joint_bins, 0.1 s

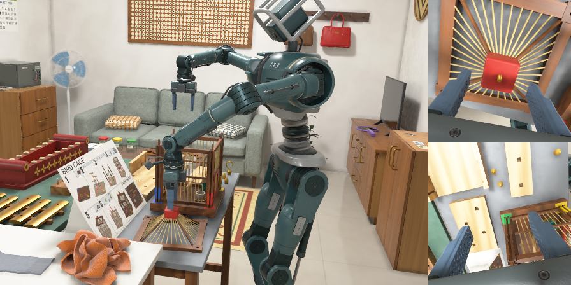R joints 121 69 -121 114 -82 84 -25, 400 -330 362, 0 0 -100, -92 39 0, 70. L joints 85 29 -124 74 -83 54 -153, 516 211 125, 0 0 -100, -29 -96 0, 70. Torso joints 490. Base. Camera 714 1606 689, -23 -94 -24, -97 22 5

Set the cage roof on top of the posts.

128 128 128 128 128 128 128 163 123 126 128 122 128 126 126 162 128 128 128 128
